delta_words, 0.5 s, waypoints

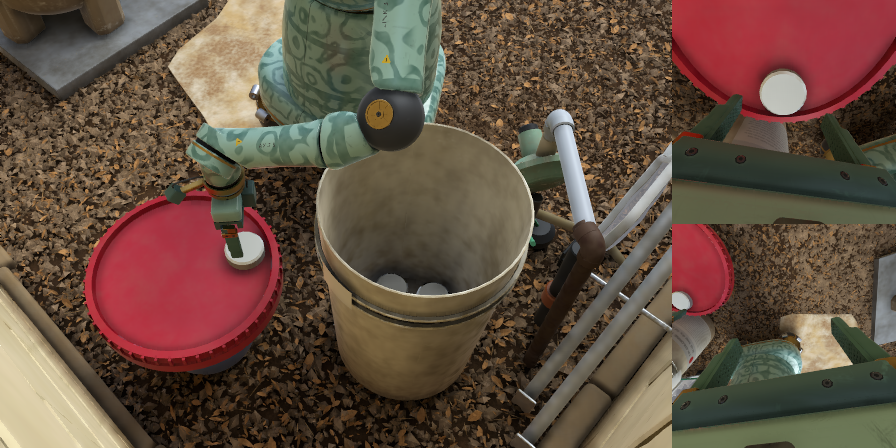R -467 627 991, -1 100 0, -71 -1 70, 110. L -199 964 661, 1 100 -1, -6 1 100, 98. Camera 1326, -2 82 57, 100 2 0

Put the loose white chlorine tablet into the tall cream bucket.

R left 1 L right 1 down 78 near 2
